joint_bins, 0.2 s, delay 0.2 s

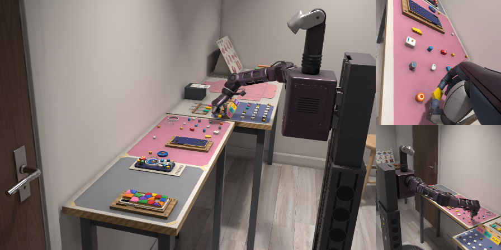R joints 70 80 -88 71 130 -56 -74, 445 -455 856, 0 0 -100, 68 73 0, 10, tips 14 23 90, 15 54 91, 5 36 60, -8 34 53, -18 34 48. Torso joints 629. Base. Camera 93 1423 1500, 25 -91 -34, -96 -27 3

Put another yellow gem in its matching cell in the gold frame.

130 132 125 176 49 151 249 27 128 128 128 128 128 128 128 128 128 128 128 128 128 128 128 128 128 128 128
